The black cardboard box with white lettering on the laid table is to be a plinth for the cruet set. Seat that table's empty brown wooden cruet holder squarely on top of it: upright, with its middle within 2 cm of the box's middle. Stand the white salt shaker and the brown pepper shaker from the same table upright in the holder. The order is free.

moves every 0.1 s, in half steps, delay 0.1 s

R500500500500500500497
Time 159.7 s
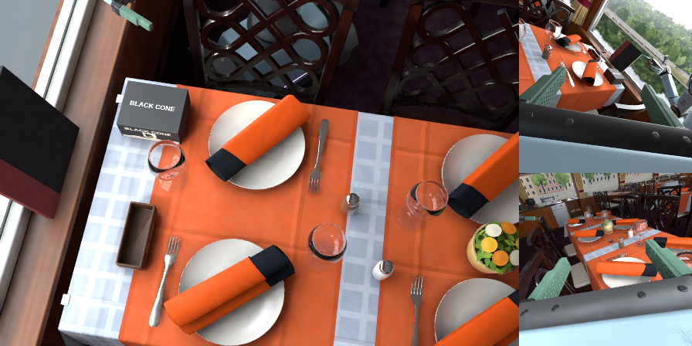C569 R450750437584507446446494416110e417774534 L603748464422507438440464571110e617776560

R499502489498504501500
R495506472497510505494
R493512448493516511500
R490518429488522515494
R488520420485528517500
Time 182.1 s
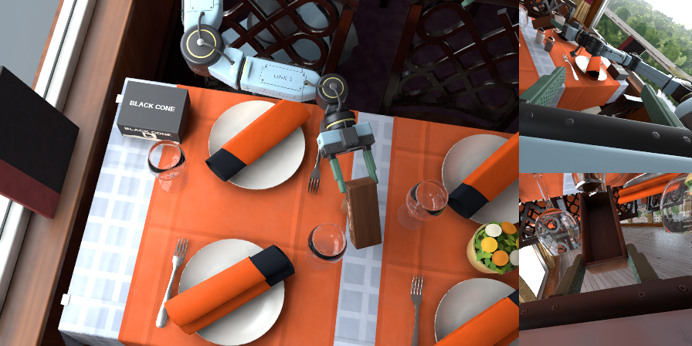C569 R553784350526515405596500527060e467775427 L603760464422507438439464571110e625804553

R500484500e500482500 L500484500e500484500
R500472500e500472500 L500472500e500472500
R500462500e500462500 L500464500e500464500
R500452500e500456500 L500454500e501456498
R499446502e500454500 L500446500e503452497
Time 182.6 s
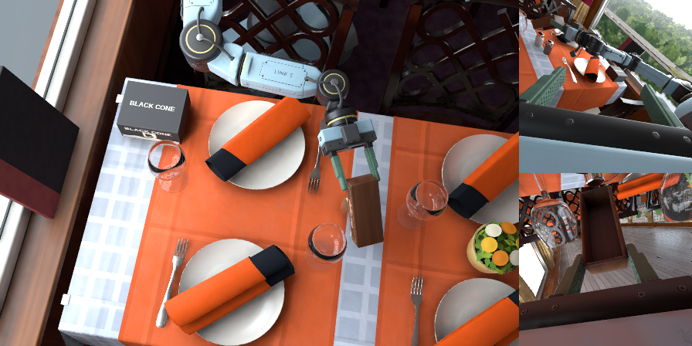C569 R553778350527515405596500527060e467767427 L603753464422507438439464571110e625796552

R499450502e500456500 L500450500e502454499
R500454500e500458500 L500456500e502458501
R500458500e500460500 L500462500e499460502
R500458500e500458500 L500460500e499460502
R500456500e500458500 L499458502e500458500
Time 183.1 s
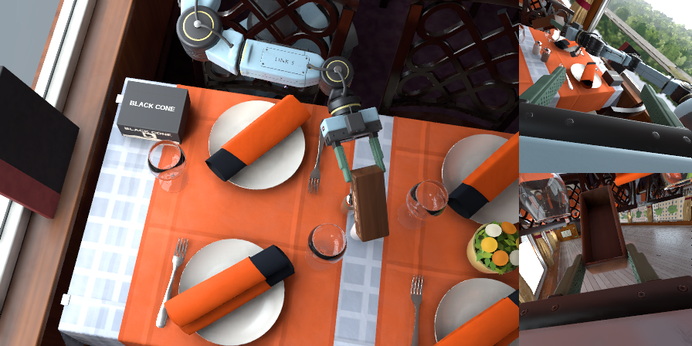C569 R553765351526515405596500527060e467755427 L603741464422507438439464571110e626784552

R500458500e502460501 L499460502e500460500
R500460500e500460500 L500460500e500460500
R500462500e500460500 L500460500e500460500
R500458500e500460500 L500458500e500460500
R500458500e500460500 L500460500e500460500
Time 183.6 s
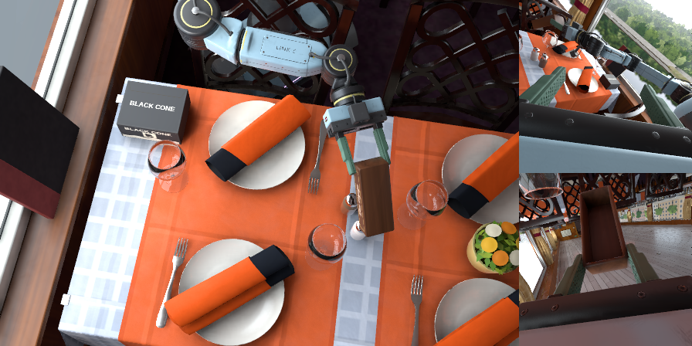C569 R553754350527515405596500527060e467745427 L603730464422507438439464571110e626773552

R500458500e500460500 L500460500e500460500
R500460500e500460500 L500460500e500460500
R500462500e500462500 L500462500e498462499
R500460500e500462500 L500462500e500460500
R500458500e500460500 L500462500e499460502
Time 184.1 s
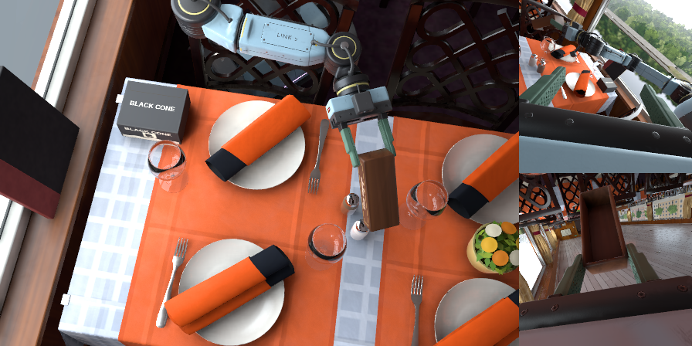C569 R553744350526515405596500527060e467736427 L603720464422507438439464571110e625764552

R501460502e500460500 L500460500e499460502
R501466502e502462501 L499466502e498464501
R500474500e502468501 L500474500e495470503
R500486500 L500488500e497484503
R500496500 L500496500
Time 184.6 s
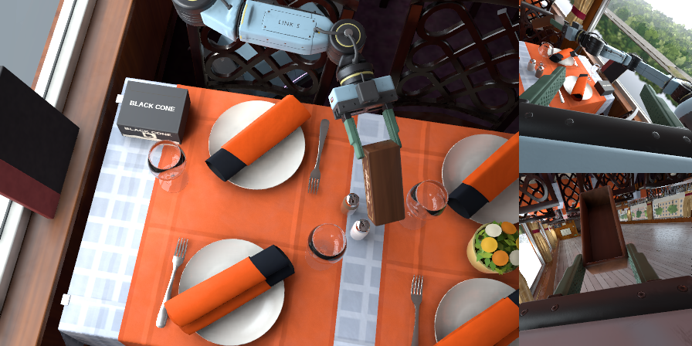C569 R553735351526515405596500527060e467726427 L603711464422507438439464571110e625754553

hold
hold
hold
hold
R489504510498500508500
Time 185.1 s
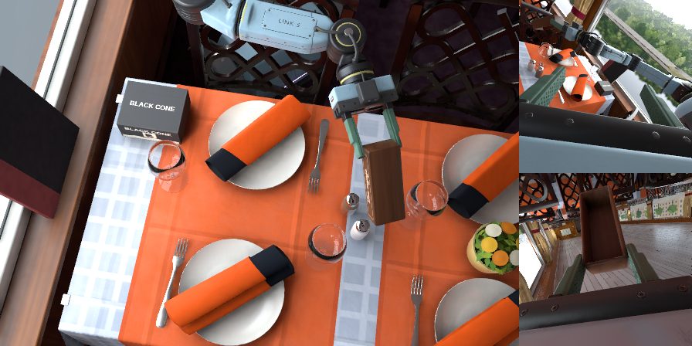C569 R553735351527515405596500527060e467725427 L603710464422507438439464571110e625754553

R474512518498500516500
R461520529496498524500
R451524537494498531500
R446526539495498536500
R445528541494498538500e449488505
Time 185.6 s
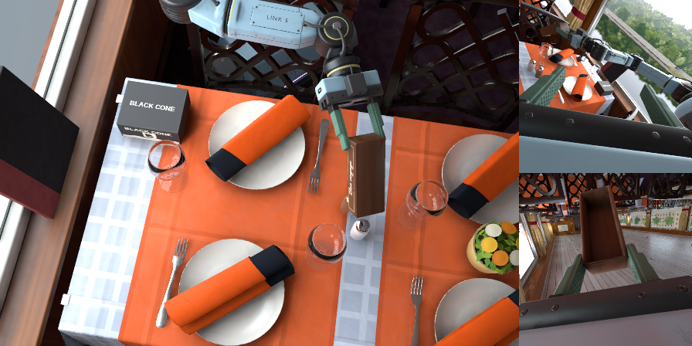C569 R544739357524517405594520528060e456725428 L603710464422507438439464571110e625754553

R444530541494496540500
R443530543494498538500
R441530542494498538500
R443532543494498540500
R443532543494498540500
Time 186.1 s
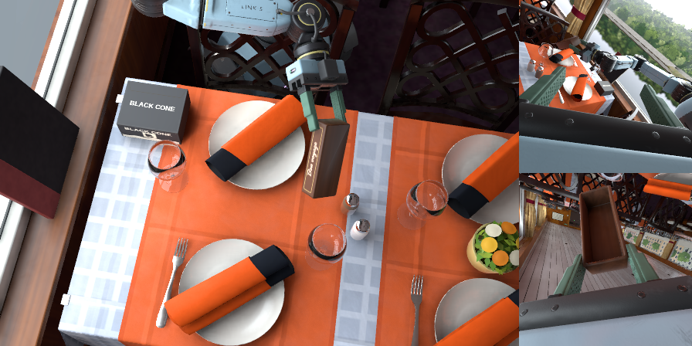C569 R529747369520520404580553528060e443723431 L603710464422507438440464571110e625754553

R441534544494498538500
R441534544494496538500e459490514
R441534544494496538500
R439534544494498540500
R439536544494498540500
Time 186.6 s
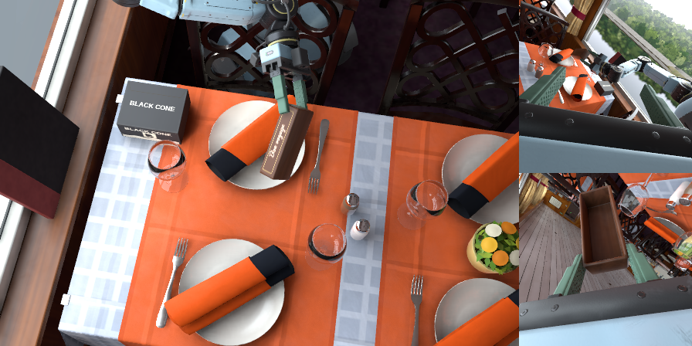C569 R513757381515522404555579527060e432722435 L603710464422507438440464571110e625754553

R438538546494498538500
R438538546494498538500
R441536544496498538500
R443534543496498538500
R444532541496496538500
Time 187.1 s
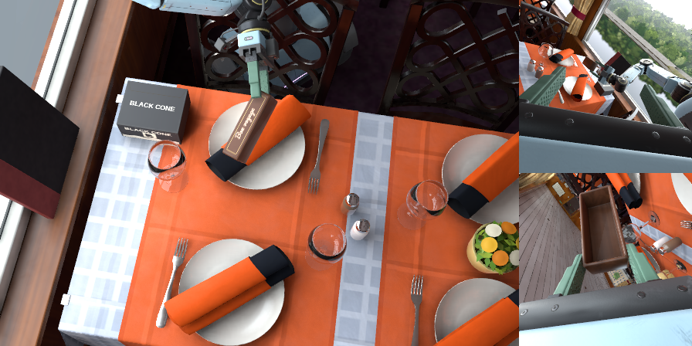C569 R498766392510522403526594524060e425723439 L603710464422507438439464571110e625754553

R448532540498494539500
R453530535502492538500
R459526530505490536500
R463526529507488535500
R465526530509488536500
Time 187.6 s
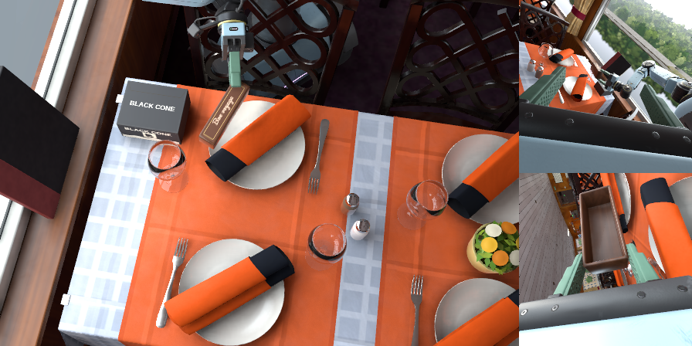C569 R484775403508526404487596525060e416721445 L603710464422507438439464571110e625754553

R464524528509488537500
R463526529507488537500
R459526530507488535500
R456528534507490535500
R452526533507490537500
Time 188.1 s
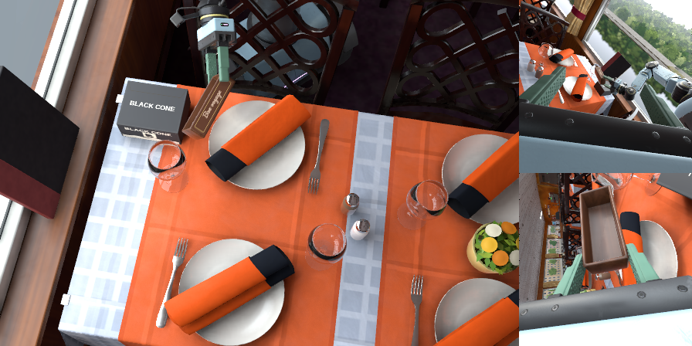C569 R475782410508536407456585529060e411718450 L603710464422507438439464571110e625754553

R452526531509488537500
R451524528509488536500
R452520526507488535500
R455516521507490535500
R456514517509490536500
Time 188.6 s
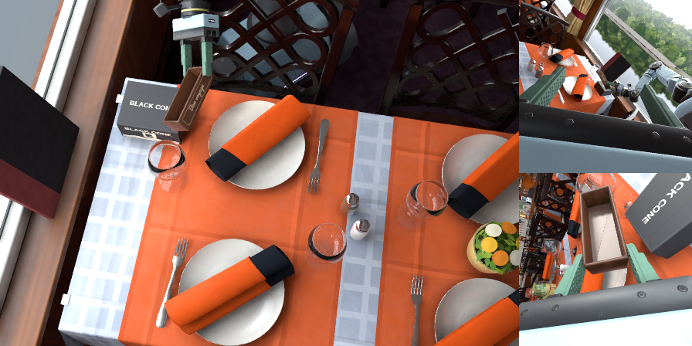C569 R461789419504546411425560528060e405713456 L603710464422507438439464571110e625754553

R455512515509488537500
R456508511507488537500
R455504507507488535500e480480528 Le500500500
R455502505507490535500
R452502502507490535500
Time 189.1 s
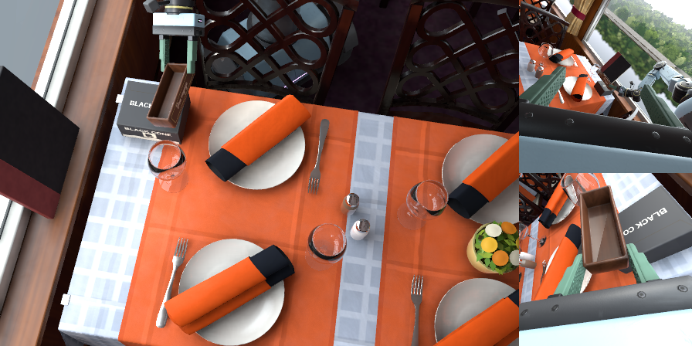C569 R450792421497552415408532523060e401709461 L603710464422507438439464571110e625754553

R450506501508490533500
R456510501507490529500
R467516501504492524500
R477524500502496515500
R485530500500498506500
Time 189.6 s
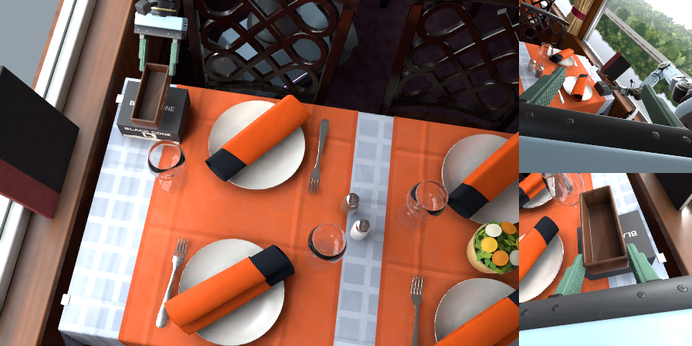C569 R439794422489556418401503515060e398705465 L603710464422507438439464571110e625754553

R494532500
R498530499500500500518
R500518500
hold
hold
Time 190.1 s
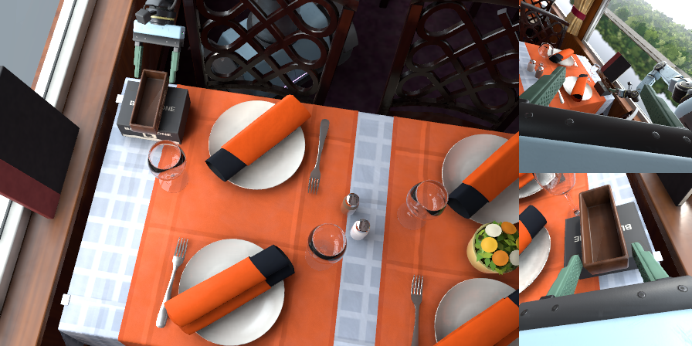C569 R437801422488556418401500515078e401709461 L603710464422507438439464571110e625754553

hold
hold
R500480500
R502458499
R512442487500496500500
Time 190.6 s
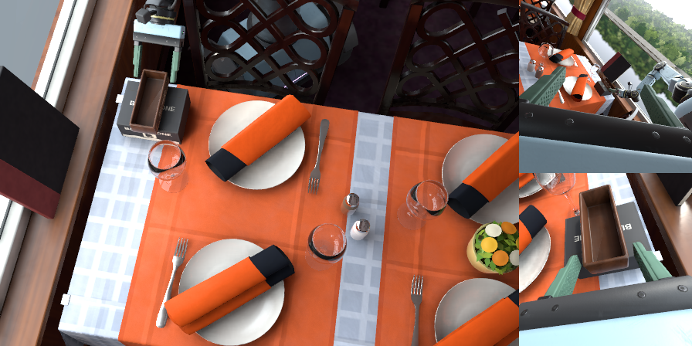C569 R437799422488556418401500515078e399706463 L603710464422507438439464571110e625754553

R524440465502494501500
R537460438502490501500
R549488416502486501497
R558504408502482501500
R564508414502482499500
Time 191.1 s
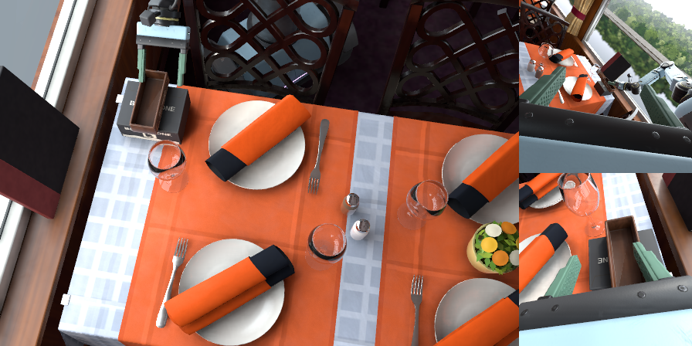C569 R444789410493557418400499508077e398703466 L603710464422507437439464571110e625754553

R573506420502482499500
R580506426502484501500
R586508432502484501500
R589508439502486501500
R590508443502486501500
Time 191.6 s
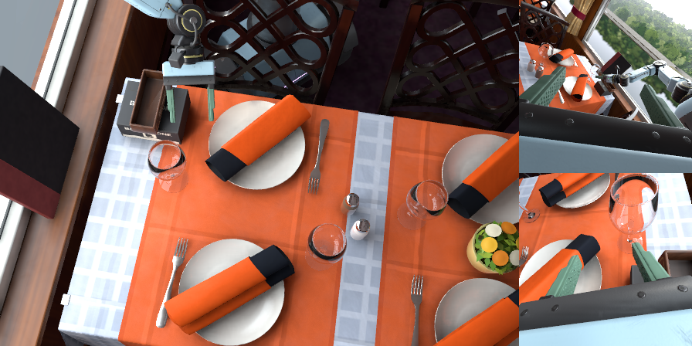C569 R467791387507559419400499490075e409714451 L603710464422507437439464571110e625754553

R592508444502486501497e557528449
R593508446502486501500
R595504447502486501500
R596508451502486501500
R597508454502486501500
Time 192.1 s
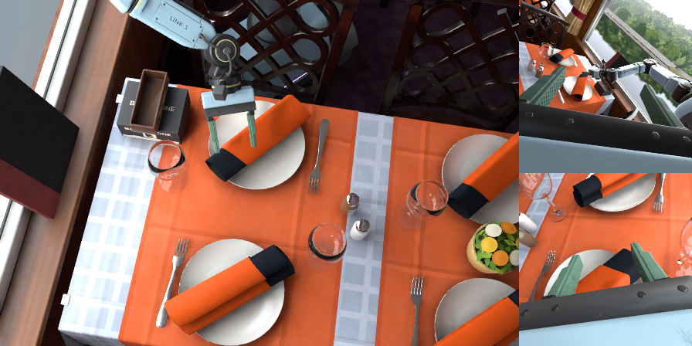C569 R492793372517561422402499478072e425721439 L603710464422507437439464571110e625754553

R600508458502486499500
R603508463502486499500
R603508470502486501500
R604506476502484501497
R606506485502484501500
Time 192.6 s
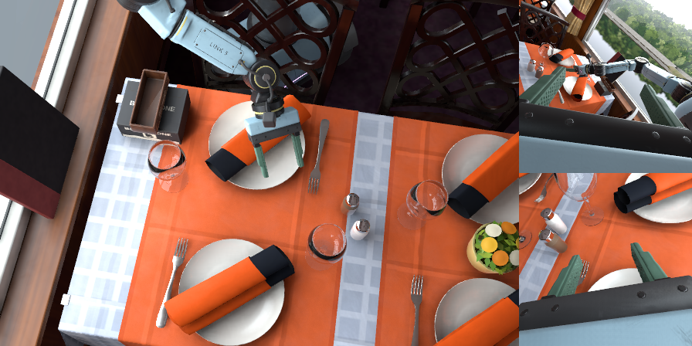C569 R516795362526562426406499467072e442726432 L603710464422507437439464571110e625754553

R606506491502484501500e587508484
R598506499500486500500e577502490
R584504502500488500500e568506495
R559504503502492501500e548506498
R541502503502494501500
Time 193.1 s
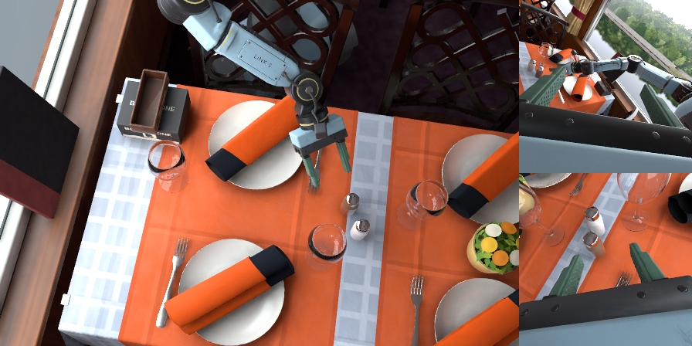C569 R543797360535563431411499454069e464728428 L603710464422507437439464571110e625754553

R520502501
hold
hold
hold
hold
R506516487501500498496
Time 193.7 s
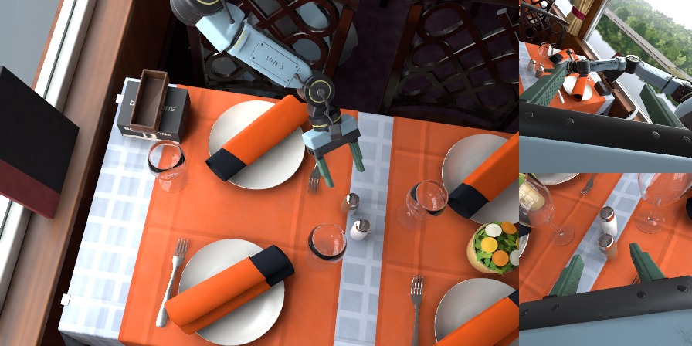C569 R549797360537564432412500452069e468728428 L603710464422507437439464571110e625754553

R513530475500500500491
R519542468
R519544466
R515542469
R513538475
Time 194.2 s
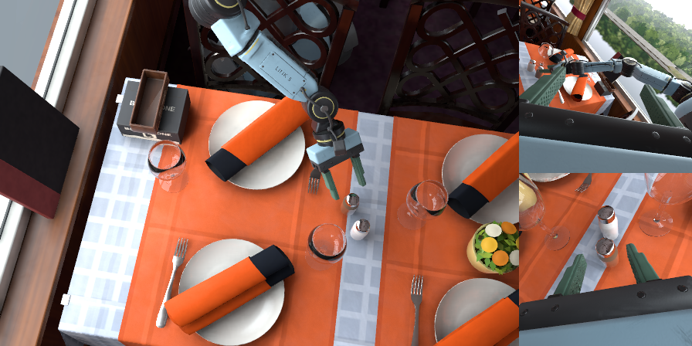C569 R552806353537564433412500452060e482735431 L603710464422507437439464571110e625754553

R512532478
R511526482
R507512488498500499500
hold
hold
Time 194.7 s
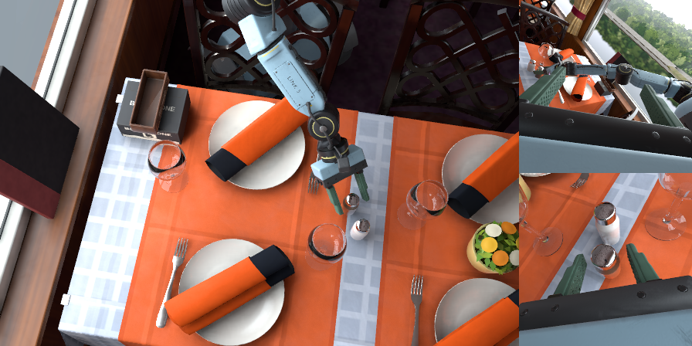C569 R555813349537564432412500452060e494741437 L603710464422507437439464571110e625754553

R500500500500500500462
hold
hold
hold
hold
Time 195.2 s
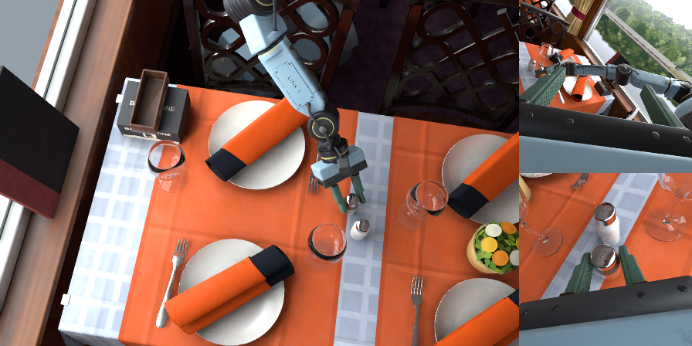C569 R555813349537564432412500452037e494741437 L603710464422507437439464571110e625754553

hold
R499498502
R497488505
R494476509
R491470510
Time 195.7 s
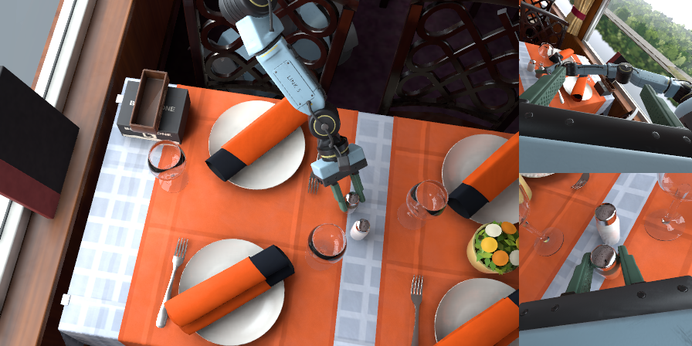C569 R554811349537564432412500452037e492740436 L603710464422507438439464571110e625754553

R495472509
R498484506
hold
hold
hold
R500490500e502486501 L500490500e500488500
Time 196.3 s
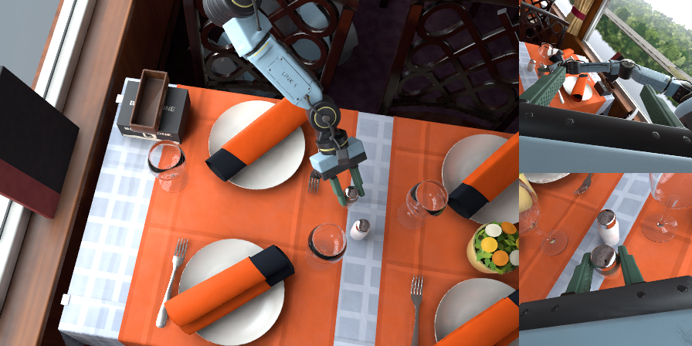C569 R553807351537564432412500452037e484735432 L603710464422507438439464571110e625754553

R500472500e502468501 L500474500e500472500
R500456500e501456498 L500458500e500458500
R498454501e496454499 L499454502e500456500
R498456499e498456499 L500456500e500456500
R500466500e503464503 L500466500e498464501
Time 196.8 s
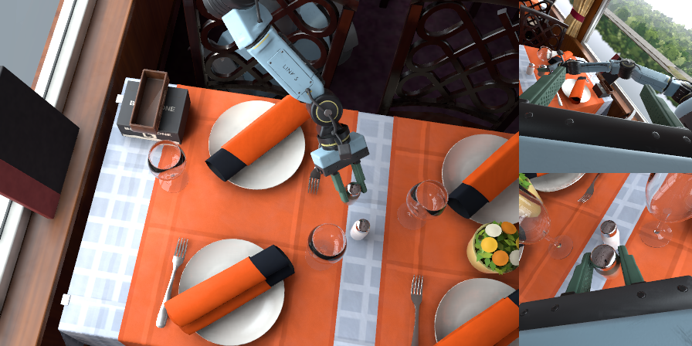C569 R553799351537563432412500452037e484727431 L603702464422507438439464571110e625746553

R502484501e505482503 L500482500e498480501
hold
hold
hold
hold
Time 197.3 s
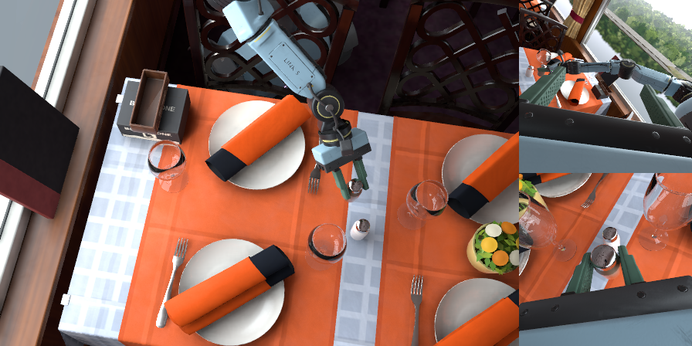C569 R553795351537564432412500452037e485722432 L603698464422507438439464571110e625741553

R480492507500502500500
R459486516500506500500
R436478522500512500500
R422472529501514498500
R411472532501516498500
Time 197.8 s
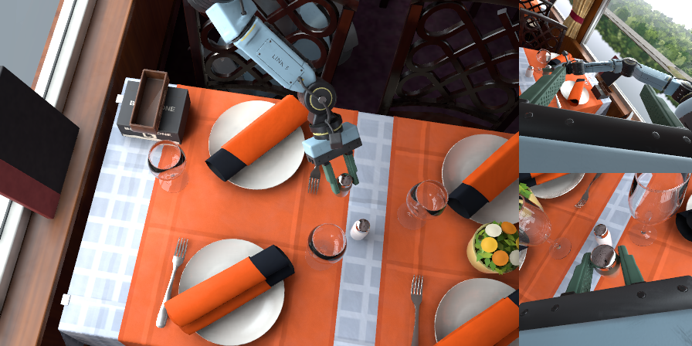C569 R545792354534564431410500456037e473720429 L603698464422507438440464571110e625741553

R401474536500516500500
R397480537502516501500
R397484537502516501500
R397488537500516500500
R397492539500516500500
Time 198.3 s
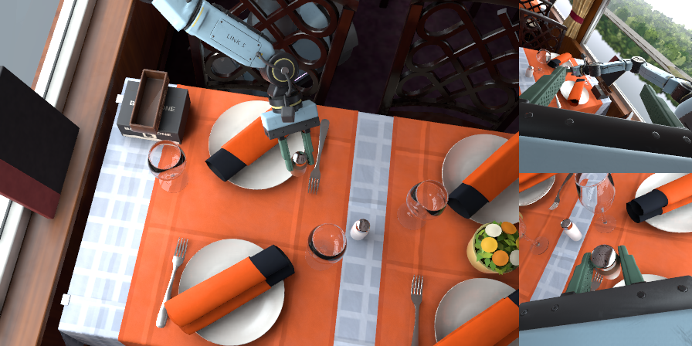C569 R517785364523563426404500471037e442713432 L603698464422507438440464571110e625741553

R395496538500516500500
R397496539500514500500
R397498539502514501500
R397496539501514502500
R397498539499514502500
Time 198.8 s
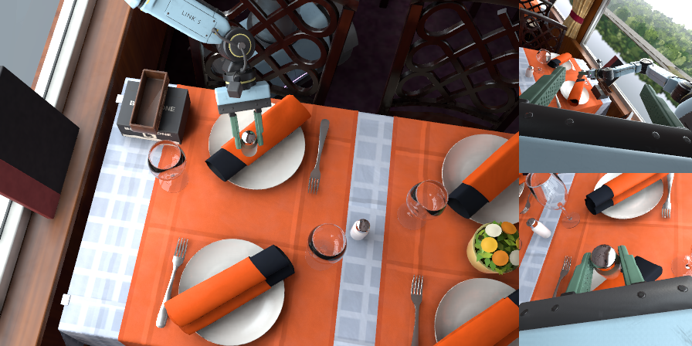C569 R489783375513564424401500484037e421708441 L603698464422507438440464571110e625741553

R397496537500514500500
R397496537500514500500
R397494539500516500500
R397494539500518500500
R397492539500518500500
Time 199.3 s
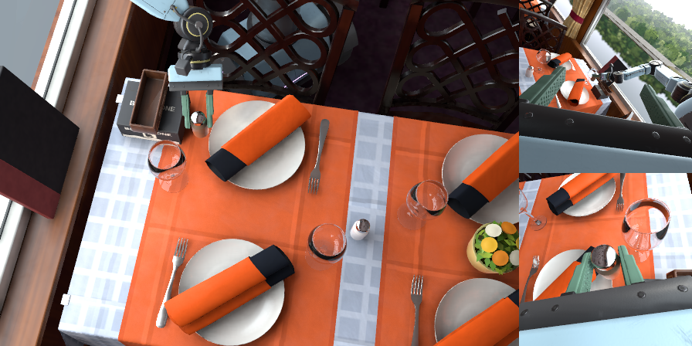C569 R461782385502563423400500498037e406699454 L603698464422507438440464571110e625741553

R397490539500518500500e456466555 Le500500500
R399492537500518500500
R417502532500514500500
R433518526502512501500
R463532513
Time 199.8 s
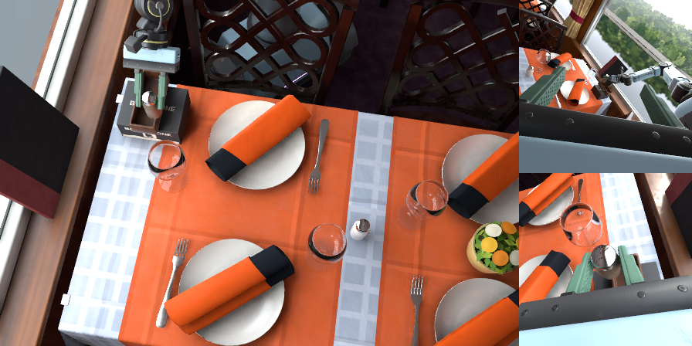C569 R436781395491563423401501512037e398692465 L603698464422507438439464571110e625741553

R486540505
R500540500499500502500
R500538500
R500534500
R500530500500500500517
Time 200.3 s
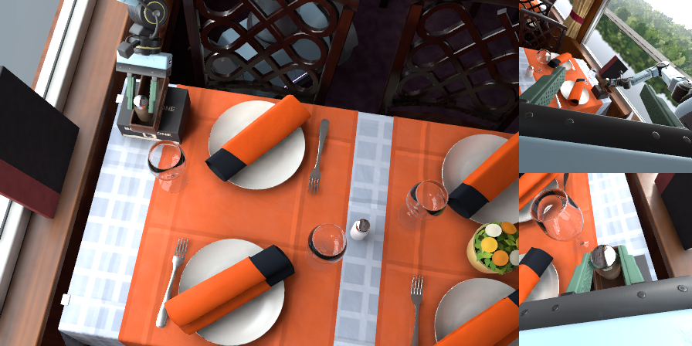C569 R433790395489563424401500515037e401695461 L603698464422507438439464571110e625741553

R500518500
hold
hold
hold
hold
R501480502
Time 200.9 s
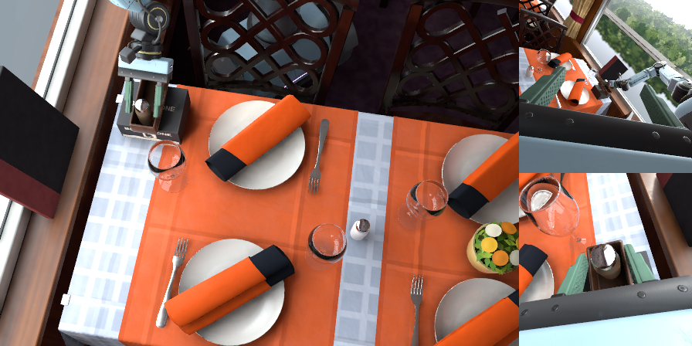C569 R433795395489563423401500515054e403698458 L603698464422507437439464571110e625741553

R504456501500500500503
R518436496500498500500
R536430489500496500500
R563442475498490499500
R585460463498486499500
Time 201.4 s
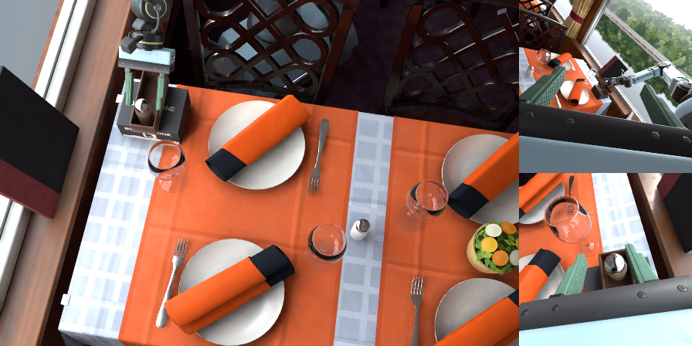C569 R437783395490563423401500513057e399693464 L603698464422507438439464571110e625741553

R596470457498484499500
R601472455498484499500
R599474456496486499503
R599474456496486499500
R599474456498486499500
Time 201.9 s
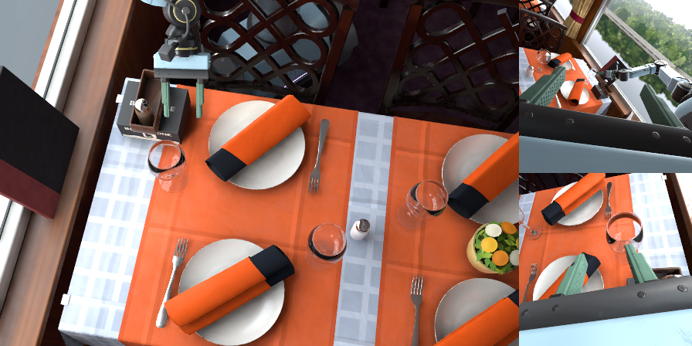C569 R461773384500562421400500500057e405698455 L603698464422507438439464571110e625741553

R598474458498484499505
R598474458498484499500e549516455
R596474457496486499500e554508454
R596472457496486499500e557510457
R598474458498484499500
